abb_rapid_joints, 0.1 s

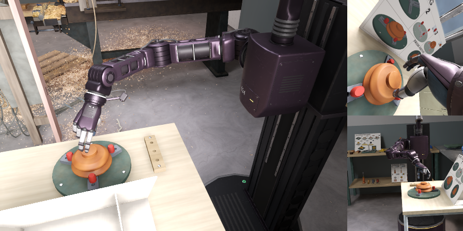R joints 80 21 -77 69 84 -54 -33, 632 5 849, 26 -5 -96, 31 95 4, 62, tips 13 2 105, 20 76 105, 6 76 105, -9 34 55, -18 32 50. Torso joints 535. Base. Camera 518 647 1389, -18 -78 -59, -98 22 1
MoveAbsJ [80.3,21.4,-76.9,68.8,84.2,-54.3,-32.6], vmax, fine, tool0;
g_MoveTo 61.6;
Set_thumb [12.6,2.2,104.6];
Set_index [19.9,76.5,105.4];
Set_middle [5.6,76.5,105.5];
Set_ring [-8.6,34.1,55.3];
Set_little [-18.0,32.4,49.7];
Set_torso [534.7];
Set_base [0.0,0.0,0.0];

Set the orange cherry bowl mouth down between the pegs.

MoveAbsJ [82.7,30.3,-77.9,84.2,82.7,-54.7,-24.2], vmax, fine, tool0;
g_MoveTo 61.8;
Set_thumb [12.7,1.4,104.1];
Set_index [20.0,77.1,105.4];
Set_middle [5.5,77.2,105.5];
Set_ring [-8.7,34.3,54.6];
Set_little [-18.0,32.4,49.5];
